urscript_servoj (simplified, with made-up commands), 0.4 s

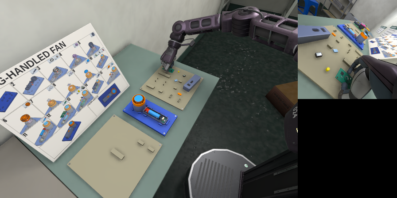R joints 80 47 -102 52 139 -66 -92, 553 -272 0, 1 3 -100, 16 99 3, 15, tips 14 20 91, 15 57 92, 6 37 55, -8 34 49, -18 33 44. Torso joints 599. Base. Camera 380 333 561, 27 -55 -79, -91 -42 -2
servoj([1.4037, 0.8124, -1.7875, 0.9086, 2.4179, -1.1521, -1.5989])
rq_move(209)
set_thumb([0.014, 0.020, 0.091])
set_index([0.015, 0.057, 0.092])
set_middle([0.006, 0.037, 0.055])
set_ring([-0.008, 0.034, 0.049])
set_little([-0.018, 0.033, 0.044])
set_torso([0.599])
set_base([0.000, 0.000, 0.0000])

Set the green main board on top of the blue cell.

servoj([1.5393, 0.8400, -1.8705, 1.2126, 2.3681, -1.0018, -1.3590])
rq_move(255)
set_thumb([0.014, 0.026, 0.088])
set_index([0.016, 0.050, 0.089])
set_middle([0.006, 0.038, 0.052])
set_ring([-0.008, 0.035, 0.048])
set_little([-0.018, 0.035, 0.043])
